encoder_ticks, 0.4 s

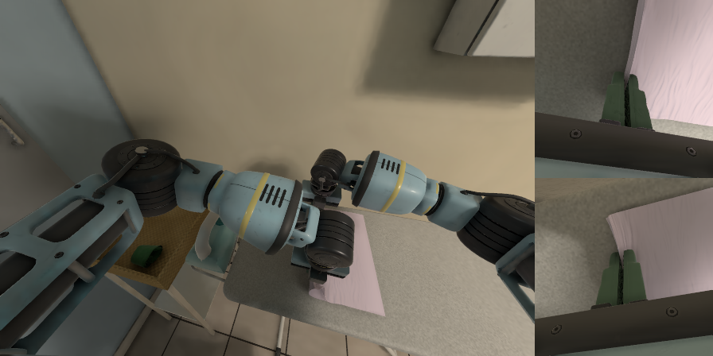R joints 96 29 -84 90 -111 86 -107, 558 -144 921, 18 -3 -98, -21 -98 -1, 2. L joints 112 -5 -105 101 79 -75 95, 363 -104 921, 18 -4 -98, -22 -97 0, 2. Torso joints 464. Base. Head 2 40. Camera 163 3 1391, 76 2 -65, 3 -100 0
3141,2381,1091,3069,781,3025,827,2,3317,1997,852,3194,2942,1190,3127,2,464,0,0,2048,2068,2505

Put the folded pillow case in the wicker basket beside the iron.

3217,2433,1153,3145,854,3104,871,0,3402,2018,961,3228,3035,1120,3080,2,464,0,0,2048,2068,2505
